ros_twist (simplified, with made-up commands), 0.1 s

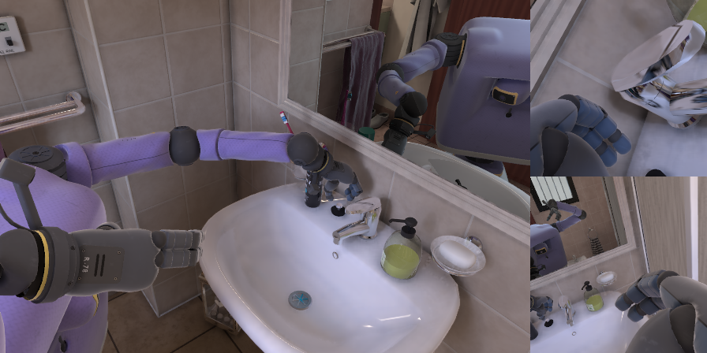R 405 -65 1202, 7 79 -62, 99 -13 -6, 83, tips 17 -11 104, 26 92 107, 7 92 107. L 746 398 908, 6 27 -96, -99 -11 -10, 31, tips 17 -17 106, 26 -63 107, 7 -63 107. Camera 524 -414 1531, 3 82 -57, 100 -3 1

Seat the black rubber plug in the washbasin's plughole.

right_twist: {linear: {x: 0.000, y: 0.000, z: 0.000}, angular: {x: 0.00, y: 0.00, z: 0.00}}
right_gripper: {position: 0.083}
right_thumb: {thumb_x: 0.000, thumb_y: 0.000, thumb_z: 0.000}
right_index: {index_x: 0.000, index_y: 0.000, index_z: 0.000}
right_middle: {middle_x: 0.000, middle_y: 0.000, middle_z: 0.000}
left_twist: {linear: {x: 0.017, y: 0.013, z: 0.000}, angular: {x: 0.10, y: 0.03, z: 0.12}}
left_gripper: {position: 0.031}
left_thumb: {thumb_x: 0.000, thumb_y: 0.000, thumb_z: 0.000}
left_index: {index_x: 0.000, index_y: 0.000, index_z: 0.000}
left_middle: {middle_x: 0.000, middle_y: 0.000, middle_z: 0.000}
